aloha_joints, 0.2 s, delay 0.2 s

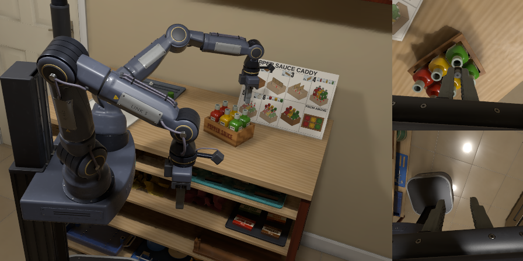R joints -49 1 -61 111 -20 65 -4, 350 -331 241, 0 0 -100, 0 -100 0, 40. L joints 26 50 25 47 -39 84 4, 604 415 186, 0 0 -100, 17 -99 0, 10. Torso joints 585. Base. Camera 352 -1203 962, 3 86 -50, 100 1 7
[0.449, 0.871, 0.442, 0.813, -0.684, 1.466, 0.067, 0.09, -0.848, 0.025, -1.060, 1.938, -0.353, 1.141, -0.070, 0.36, 0.585, 0.000, 0.000, 0.000]

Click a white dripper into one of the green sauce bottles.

[0.469, 0.906, 0.424, 0.856, -0.687, 1.388, 0.087, 0.00, -0.849, 0.025, -1.060, 1.938, -0.353, 1.141, -0.070, 0.36, 0.585, 0.000, 0.000, 0.000]
